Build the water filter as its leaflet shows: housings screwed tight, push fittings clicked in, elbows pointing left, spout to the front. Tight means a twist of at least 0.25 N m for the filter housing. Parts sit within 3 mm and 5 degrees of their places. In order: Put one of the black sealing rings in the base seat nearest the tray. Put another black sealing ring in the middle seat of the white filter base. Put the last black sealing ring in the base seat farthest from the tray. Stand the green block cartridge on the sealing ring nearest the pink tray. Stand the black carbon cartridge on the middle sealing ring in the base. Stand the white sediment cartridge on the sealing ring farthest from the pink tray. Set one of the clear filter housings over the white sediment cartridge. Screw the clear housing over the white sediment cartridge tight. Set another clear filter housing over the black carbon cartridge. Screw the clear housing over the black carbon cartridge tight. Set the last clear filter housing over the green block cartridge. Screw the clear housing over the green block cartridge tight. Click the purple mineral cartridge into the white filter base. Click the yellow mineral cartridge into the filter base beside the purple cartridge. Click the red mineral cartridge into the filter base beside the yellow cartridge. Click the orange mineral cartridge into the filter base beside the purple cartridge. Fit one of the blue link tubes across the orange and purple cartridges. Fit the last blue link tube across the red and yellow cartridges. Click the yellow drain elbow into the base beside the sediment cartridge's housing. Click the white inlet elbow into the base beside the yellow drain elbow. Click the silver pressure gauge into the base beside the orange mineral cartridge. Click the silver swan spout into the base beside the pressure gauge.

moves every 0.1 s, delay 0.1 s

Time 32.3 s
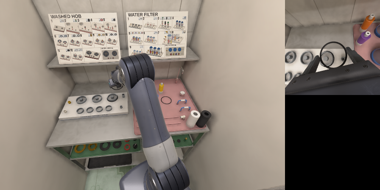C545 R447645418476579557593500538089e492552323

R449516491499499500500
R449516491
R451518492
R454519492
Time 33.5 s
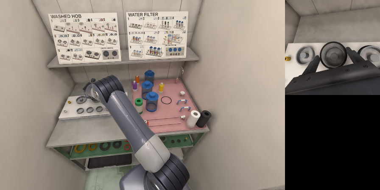C545 R407664413476579556592501539089e470573327

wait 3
R502499500
hold
R502498500
hold
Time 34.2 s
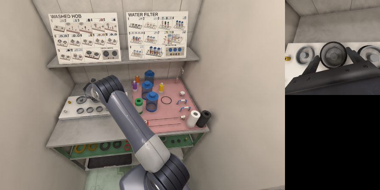C545 R407664413476579556592501539089e470573327

hold
hold
R502506497
R503512495500501500500
R502512496
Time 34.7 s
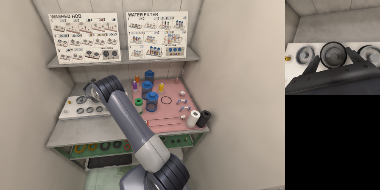C545 R408666412476579556592501539089e469574327

R501510499
R501510500
R501509500
hold
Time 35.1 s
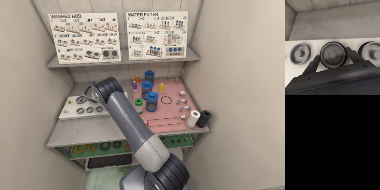C545 R408671412476579556592501538089e468576328

R501500499
hold
hold
R501500500500500500515
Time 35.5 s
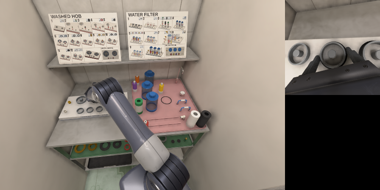C545 R408672412476579556592500538089e468576328

hold
hold
hold
hold
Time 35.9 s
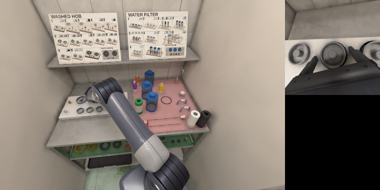C545 R408672412476579556592500538104e468576328

hold
R504494495
R506487490
R508480488500500500500
R512478488
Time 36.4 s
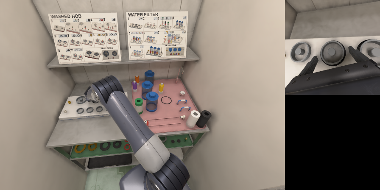C545 R409669409477579556592500538104e469573326

R524474489498500499500
R537472492496500498500
R546473496495501498500
R551477499495501498500
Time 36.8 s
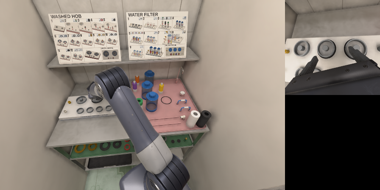C545 R424656405479582553593500538104e480558321

R552481500495501498500
R553483501494501498500
R554484501494501498500
R555485501494502497500
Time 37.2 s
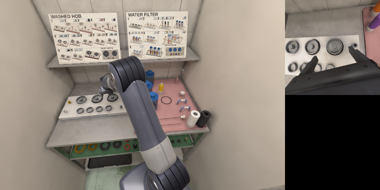C545 R447649405481587546593501537104e493549319

R555487501494502497500
R555487502494501498500
R554487502494501498500
R555486503494502497500
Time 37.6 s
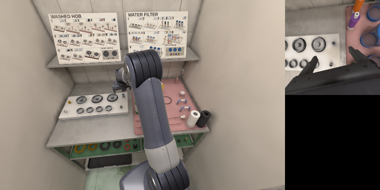C545 R471643406485591539594501535104e504543317

R555488505494502497500
R554489506495501497500
R555491508495501498500
R554492510494501498500
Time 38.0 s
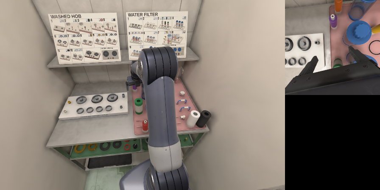C545 R494638408489594531594500533104e514542318

R554496512494501498500
R553499513494501497500
R554502514494501497500
R552506514494500497500
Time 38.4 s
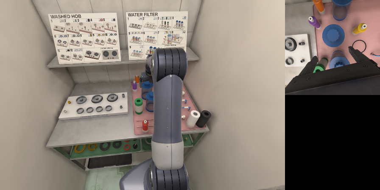C545 R518638414493597522595500532104e523546324

R552511514494500498500
R550516513494500498500
R547523509494499497500
R543531504494498497500
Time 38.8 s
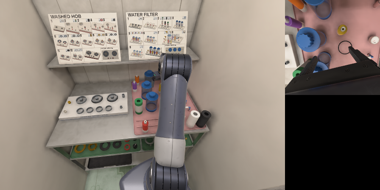C545 R540645420496599512594500533104e532556335

R535539498493497497500
R527543493493496497500
R517540491495497497500
R511535492497498498500
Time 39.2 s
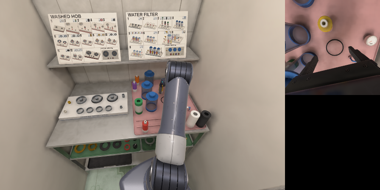C545 R552661418499600503593500537104e537565341

R505525494
R502516497
R500507498500500499500
R500501499
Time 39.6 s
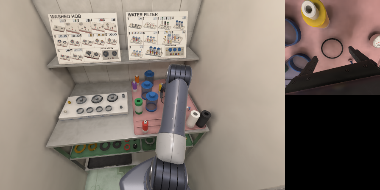C545 R554672416500600501592499539104e538570344

hold
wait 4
R499500499
hold
R499499499
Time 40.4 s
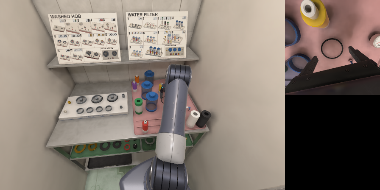C545 R554671416501600501592499539104e538570344

hold
hold
R500499499500500500506
hold
hold
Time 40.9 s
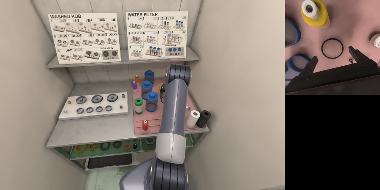C545 R553671416501600501592499539109e538570344

hold
R500501499
R500509498
R500517498
R500522499
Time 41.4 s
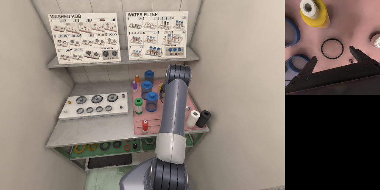C545 R553674416501600501592499539110e538572346

R500522499
R500516499
R500510499
hold
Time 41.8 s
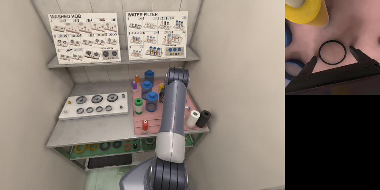C545 R553682416501600500592499539110e539576347

hold
hold
R500502499500500500470
hold
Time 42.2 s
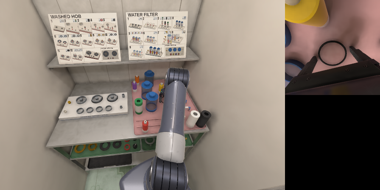C545 R553683416500600501592500539110e539576348

hold
hold
hold
hold
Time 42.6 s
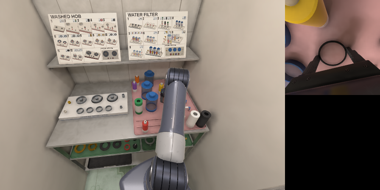C545 R554683416500600501592500539091e539576348

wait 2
R499493499
R499482499
R498467499
R496458498
R493452498
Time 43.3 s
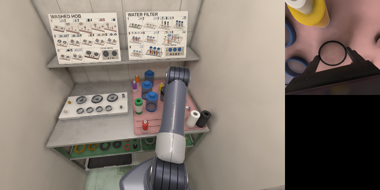C545 R553675416500600501592500539091e538572345

R490451499
R487450500500501500500
R485452499
R482455497500500500500
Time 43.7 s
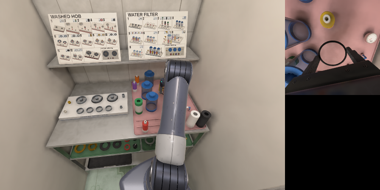C545 R549654416500600501592499538091e535562339

R478458496
R479465495
R482471494
R488480495
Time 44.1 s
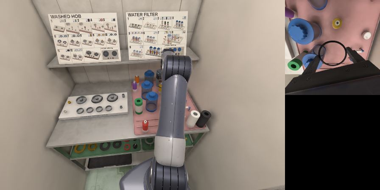C545 R540636415500600501592499538091e530555334

R492487497
R496494498
hold
hold
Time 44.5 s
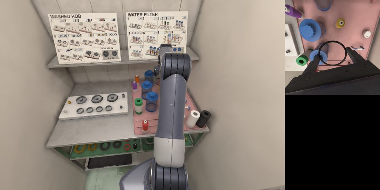C545 R536630413500600501592500538091e528552331

hold
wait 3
B502505500
B505515500
B509526500
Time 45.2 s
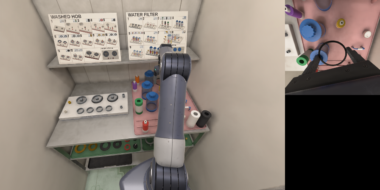C545 R536630413500600501592500538091e528552331

B513535500
B516543500
B519550500
B521555500
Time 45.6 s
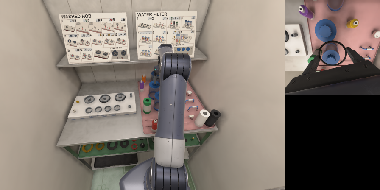C545 R536630413500600501592500538091e531552331

B522558500
B522561500
B522562500
B522561500
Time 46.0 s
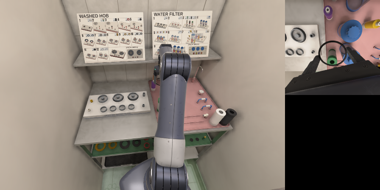C545 R536630413500600501592500538091e532552332

B521556500
B519551500
B516544500
B514537500
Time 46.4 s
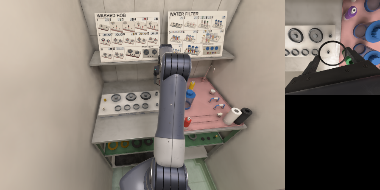C545 R536630413500600501592499538091e531552331

B510527501
B506517501
hold
hold
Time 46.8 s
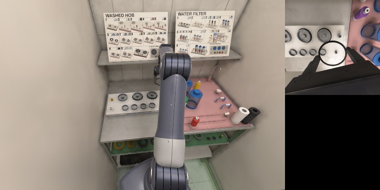C545 R536630413500600501592499538091e529552331

hold
hold
hold
hold
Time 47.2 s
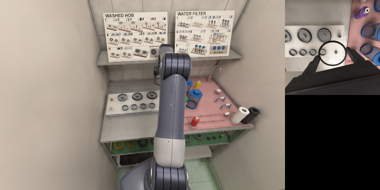C545 R536630413500600501592500538091e528552331

hold
R490503499
R478508498
R466513497501500500500
R456516497
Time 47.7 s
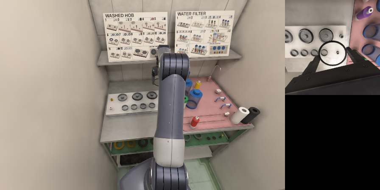C545 R532632413500600501592500538091e526552331

R451517497501500501500
R450518498501500501500
R451518498
R451519497501500501500
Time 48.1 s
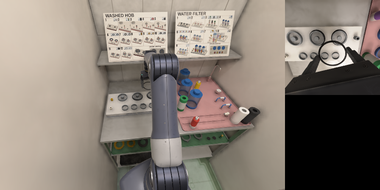C545 R511640413500600502593499538091e518553332

R451519497
R450518497502499501500
R450519497
R451519497502500501500
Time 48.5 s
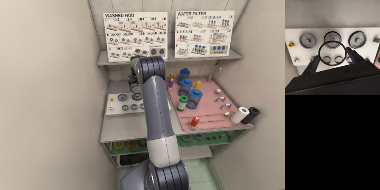C545 R489649412499600504592500538091e507557334

R453519501500500501500
R455520504498500500500
R464521506498500499500
R474521506498500499500
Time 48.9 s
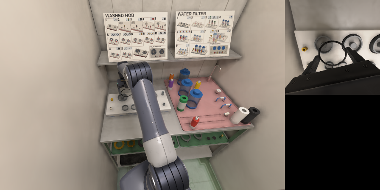C545 R466659413499600503592500538091e494570340

R486518504
R495514502
R500506500
hold
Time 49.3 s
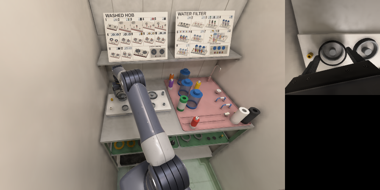C545 R460666415500600501592500538091e491576342

R501499499
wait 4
R501499500
hold
hold
hold
R501505500
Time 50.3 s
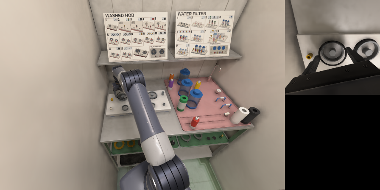C545 R460666415500600501592500538091e491576342

R501511500
R501513500
R500511499
R500509500500500500500
